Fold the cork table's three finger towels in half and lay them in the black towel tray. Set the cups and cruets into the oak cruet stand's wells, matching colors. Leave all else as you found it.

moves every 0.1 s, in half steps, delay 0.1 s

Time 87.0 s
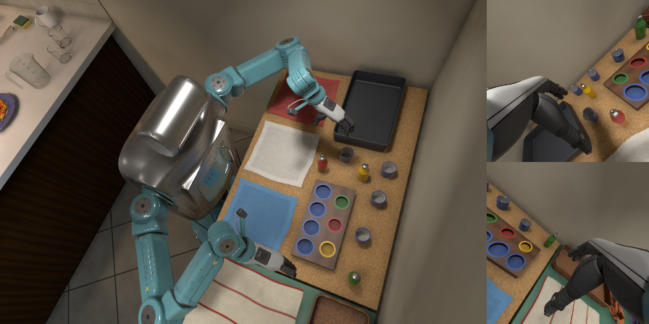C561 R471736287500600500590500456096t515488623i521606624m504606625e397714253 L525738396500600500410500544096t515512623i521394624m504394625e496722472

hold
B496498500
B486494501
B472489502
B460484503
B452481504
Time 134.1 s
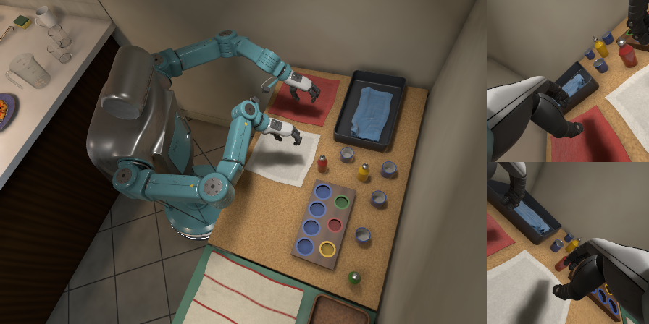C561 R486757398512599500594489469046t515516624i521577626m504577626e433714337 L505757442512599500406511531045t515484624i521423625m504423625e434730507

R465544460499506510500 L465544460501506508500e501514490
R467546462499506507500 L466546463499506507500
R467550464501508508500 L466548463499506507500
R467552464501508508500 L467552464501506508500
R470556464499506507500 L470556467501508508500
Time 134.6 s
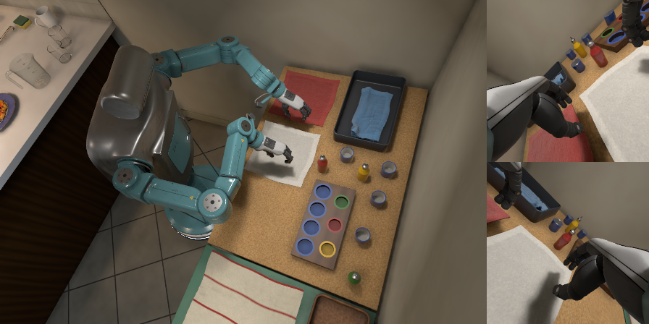C561 R476770388504600500593496463046t515516624i521577626m504577626e430721328 L495770432504600500407504536045t515484624i521423625m504423625e434736504

R473558470499506507500e487524476 L473558470500508506500
R483554480500504506500e492520485 L481554479500504503500
R491548489500502503500e494520492 L489550488500502503500
R495544496 L497544495
R498536499 L501534498
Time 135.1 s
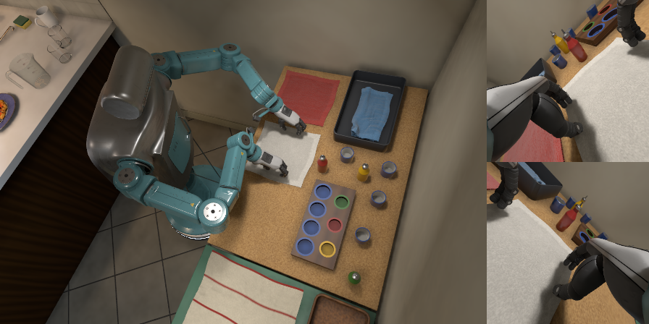C561 R470784382500600500592500460046t515516624i521577626m504577626e427728322 L490784426500600500409500541045t515484624i521423625m504423625e433743500

R500528500 L500528500
R502518501 L500520500
R500510500 L499510502
Rt500501500
hold
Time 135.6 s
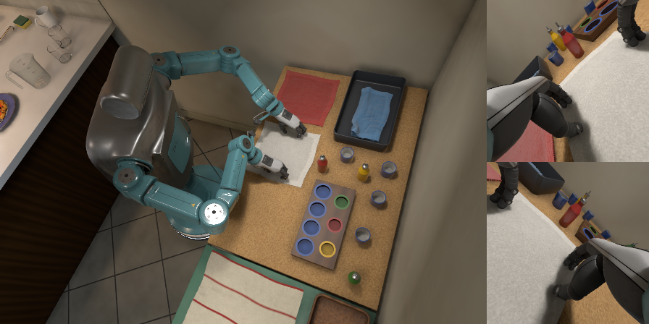C561 R470789382501600500591499460045t515516624i521577626m504577625e426731323 L490789426500600500409500541045t515483624i521423625m504423625e432745500

Ri500500499
Rt500503500i500496499m500497500 Lt500497500i500503500m500502500
Rt500505500i500495500m500495500 Lt500495500i500505500m500504500
hold
Ri500496500m500495500 Lt500495500i500505500m500505500
R499506502t500505500i500494500m500500499 Lt500495500i500506500m500505500
Rt500505500 Lt500495500i500506500m500505500
Rt500506500i500494500 Lt500494500i500507500m500505500
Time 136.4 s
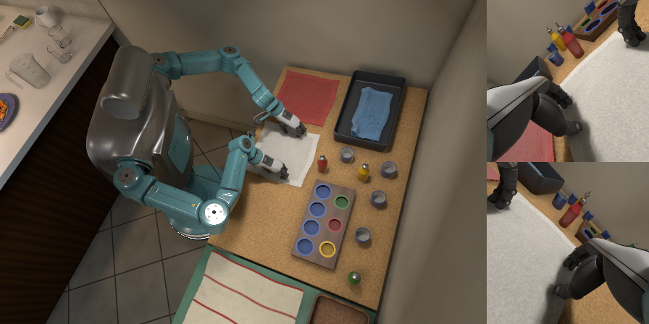C561 R471789382501600500591499460041t515518625i521572626m504575626e426731322 L490789426501600500409500541039t515481625i521427626m504426625e432746500

Ri500494500 Lt500494500i500507500m500505500
Rt501503500i500493500m500501501 Lt500494499i500508499m500506499
Rt501502499i500492499 Lt500493499i500509499m500506499
Rt501509498i500492498m500498500 Li500509499m500506500
Rt502524494i499484494m500493498 Lt500495500i500508499m500505500
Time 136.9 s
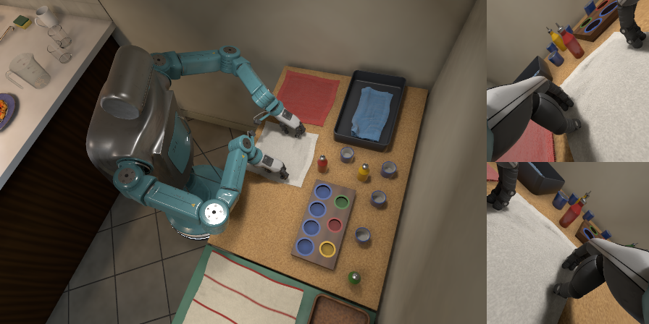C561 R471789382501600500591500460038t515518625i521568627m504576625e426731323 L490789426501600500409501541028t515475625i521433626m504432625e432746500

Rt504535489i499478491m500489497 Lt500495500i500502499m500505500
Rt504533487i499479491m500489497 Lt500495500m500506500
Rt502522491i499485494m500491498 Lt500494500m500506500
Rt502522490i498484494m500493499 Lt500493499m500502499
Rt502523489i498482493m500494499 Lt500492499
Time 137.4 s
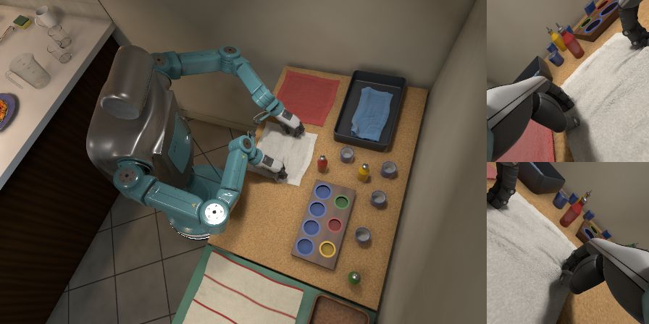C561 R470789382500600500591500460005t517540621i521555622m504564622e426731323 L490789426501600500409501541020t515471625i521436625m504437627e432745500

Rt504524488i501479491m501495499 Lt500493499m500501499
Rt504525487i500478490m501495499
Rt503525488i495479491m500495499 Lt500494500
Ri498477490
Rt505526487i498476489m500495499 Lt500493500
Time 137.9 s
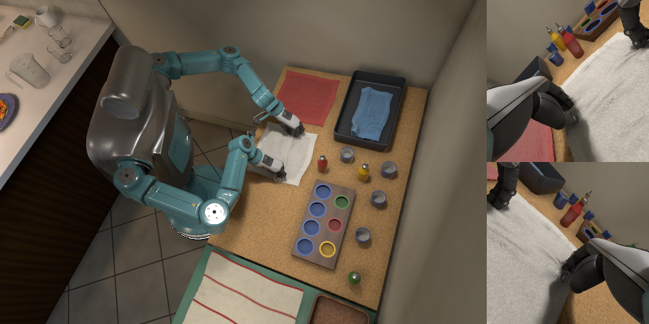C561 R470789382500600500592500460000t514542621i521554624m505558622e426731323 L490789426501600500409500541015t515466625i521436625m504436626e432745500

Rt505527486i498475488m500494498 Lt501490497i500506499m500504499
Rt505528486 Lt502475490i499516495m500510497
Ri498475487m500494498 Lt505464481i499523491m500514494
Rt505528486i498474487 L502506501t505467481i499522490m500513494
Ri498473487m501494498
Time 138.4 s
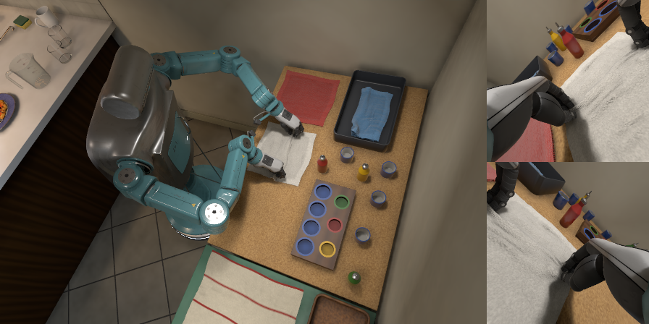C561 R471789382500600500592500460000t514544621i521553626m504556622e426731323 L490789426500600500409500541001t515457623i521441624m504441624e432746500

Rt506527486 Lm501510496
Rt506527485i497473486m500494498 Lt506469482
hold
Rt507523487m500494498
Ri497481489
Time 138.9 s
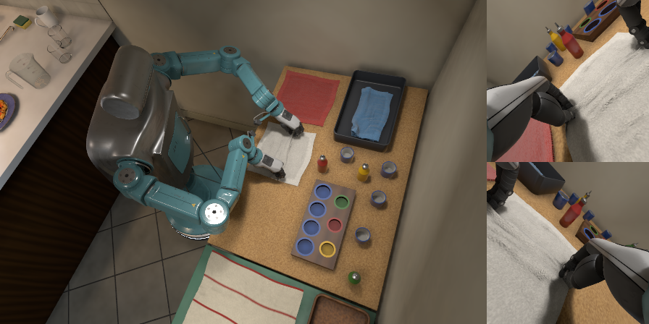C561 R471789382500600500591500460000t512550619i521544623m504554622e426731323 L490789425500600500409500541000t513456623i517441624m504442624e432746500

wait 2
R498498499 L500498506
R498490499 L500490506
R500482500i497481489 L500482503
R499474502 L500474500
R500470500 L500470500
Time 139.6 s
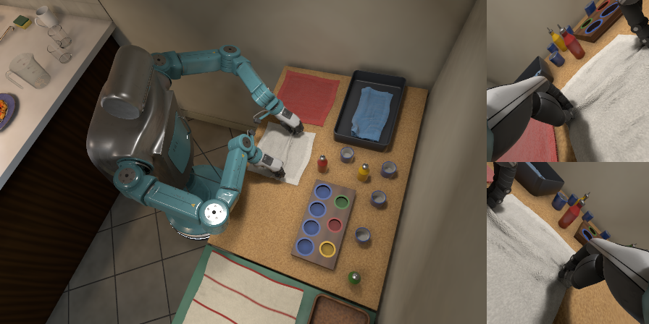C561 R470786382500600500592500460000t512550619i521543623m504555623e426730322 L490786426500600500409500541000t513456623i517441624m504442624e432745500

R500470500t507522487 L500470500
R500472500 L500472500
R500474500e503480500 L500472500
R500478500t506517492i498488493m501495498 L500476500
R500484500t504510495i499493496m500498499 L500484500
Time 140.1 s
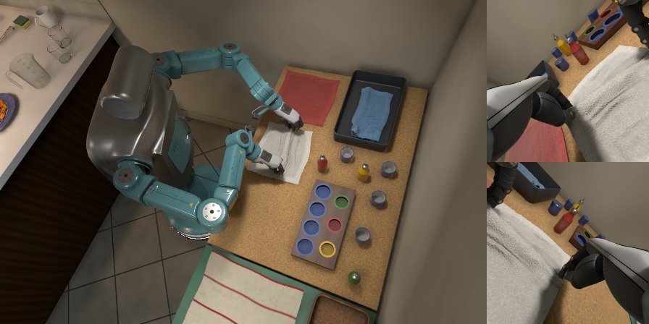C561 R470779382500600500592500460000t512550619i521543623m504555623e427726322 L490779426500600500409500541000t513456623i517441624m504442624e433741500

Rt503503499i501497499m500500501
Rt502495501i501502501m500503501
R500500500t501492503i500504502m500503502
Rt501494502
Rt501496501
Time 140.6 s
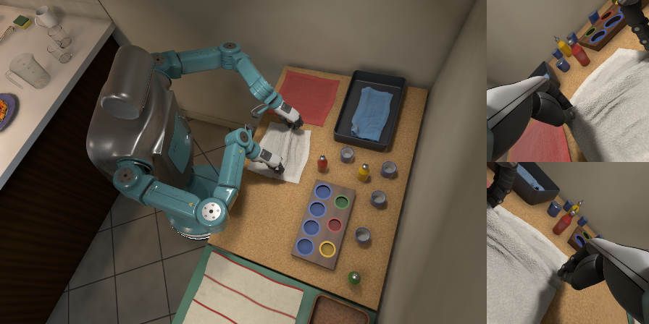C561 R470777382500600500591500460000t512546621i523546624m504558625e427725322 L490777426500600500409500541000t513456623i517441624m504442624e434741500

R502500501t501490502i502508502m500505500
R502502501t501477503i502521504m500514501
R500504503t501472502i501525502m500519500
R500506503t501478500i500521500m500515499
R502506504t501488500i499516499
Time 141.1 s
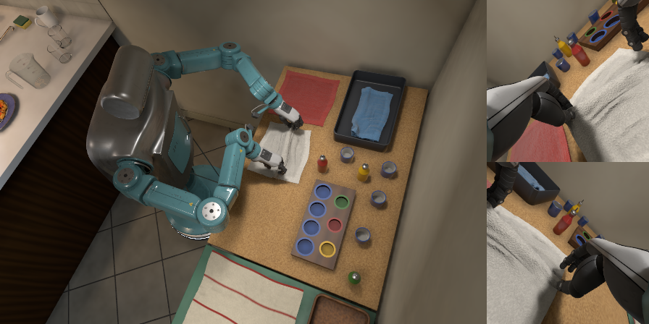C561 R470778382500600500592500460035t513521624i525569628m504575626e427725322 L490777426500600500409500541000t513456623i517441624m504442624e434741500

R502506504i498508499
R502508504
R502508504t501500500i498500499 L500498500
R500506503i499500499
R500506503i499500499
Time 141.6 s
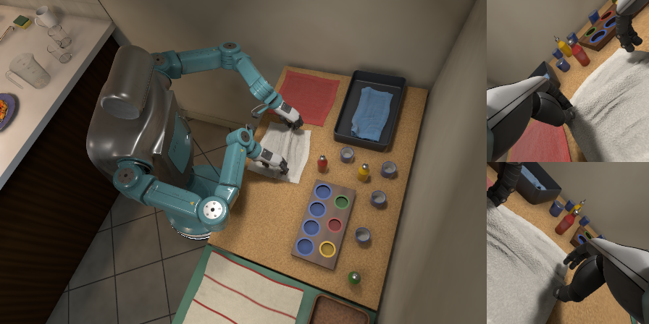C561 R471779384500600500592500460050t514514624i522579626m504579625e427726323 L490777426500600500409500541000t513456623i517441624m504442624e434741500

R500512503
R499518502t501500501
R500522500
R500524500
R500524500
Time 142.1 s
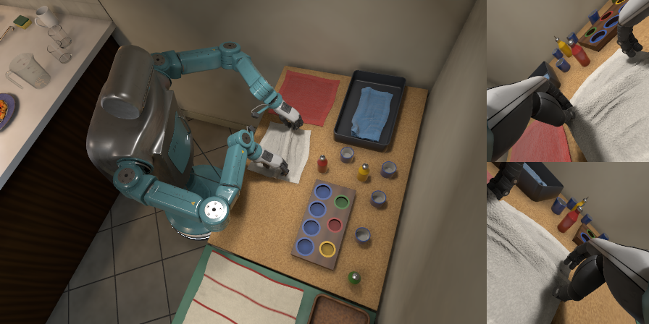C561 R471784384500600500592500460050t515514624i521579625m504579625e427728324 L490777426500600500409500541000t513456623i517441624m504442624e434740500

R500524500
R500520500
R500516500
R500510500
R500508500m501500500
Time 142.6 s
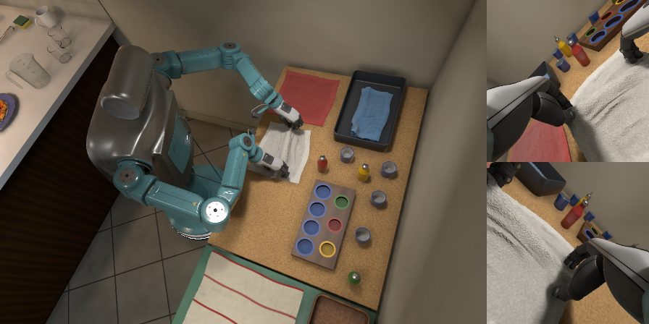C561 R471789384500600500591500460050t515514625i521579625m503579625e427731324 L490777426500600500409500541000t513456623i517441624m504442624e434740500

hold
Rt500501500m501500501
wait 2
Rt500505500i500495500m500495500
hold
Rm500495500
Rt500501500i500495500m500495500
Ri500495500m500499500
Ri500495500
Ri500494500
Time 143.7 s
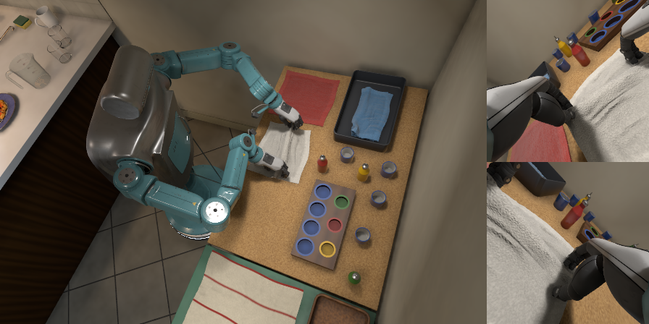C561 R471789384501600500591499460047t515513625i521574626m504577626e427732324 L490777426500600500409500541000t513456623i517441624m504442624e434740500

Ri500494500
Ri500494500
Ri500493500
Ri500497499
Rt501508499i500493498m500497499
Rt501515498i499489497m500495499
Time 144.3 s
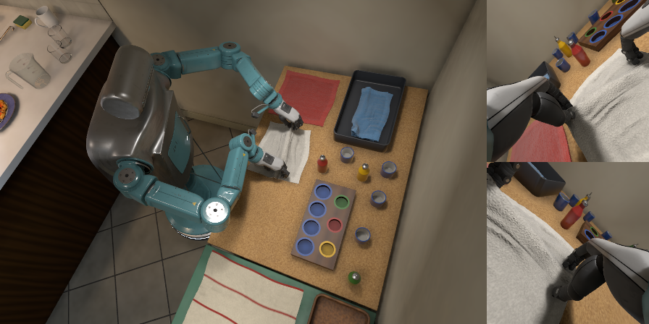C561 R471789384501600500591499459045t515513625i521570626m504577625e427732324 L490777426500600500409500541000t513456623i517441624m504442624e434740500

Rt502519497i499487497m500494499
Rt501516497m500494499
Rt501512498i500492498m500494499
Rt501509498i500493498m500494499
Ri500494499m500494500
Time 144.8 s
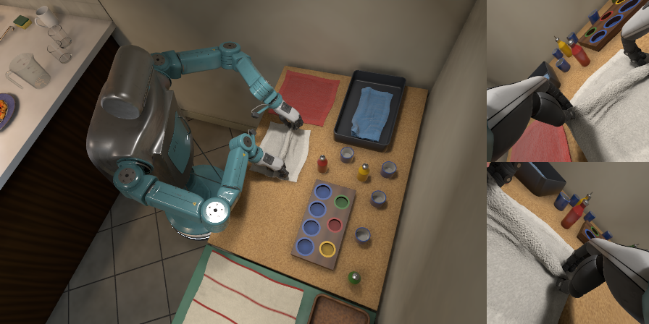C561 R471789384501600500591499460019t516530622i521557623m504570624e427732324 L490777426500600500409500541000t513456623i517441624m504442624e434740500

Rt500506499i500495499m500495500
Rt500506499i500494499m500496500
Rt500507499i500494499m500495500
Rt500507498i500493498m500495499
Rt500508498i499493498m500495499
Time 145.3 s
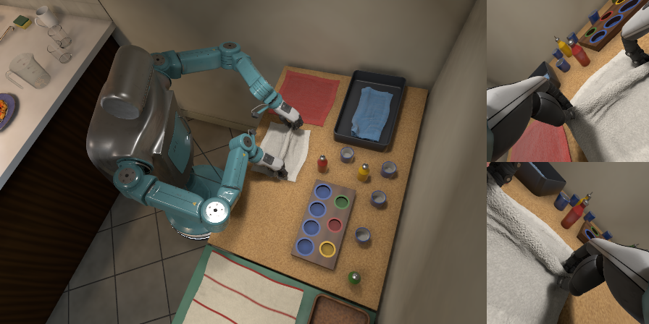C561 R471789384501600500591499460011t516533622i521554624m504565624e427732324 L490777426500600500409500541000t513456623i517441624m504442624e434740500

Rt500509498i499492498m500496499
Rm500497500
Rt501510498i500491498m500497500
Rt501513496i499489496m500496499
Rt502522492i499483493m500493498
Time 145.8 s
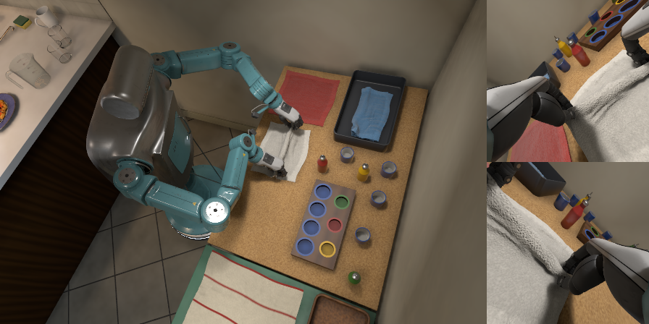C561 R471789384501600500591499460008t516533623i521552625m504560624e427732324 L490777426500600500409500541000t513456623i517441624m504442624e434740500

R497504500t502524491i498482492m500493498
Rt503525490
R497502497t503525490i501480492m501495499
Rt502526489i497480491m501495498
R499502502t502527489i497480491m500495498
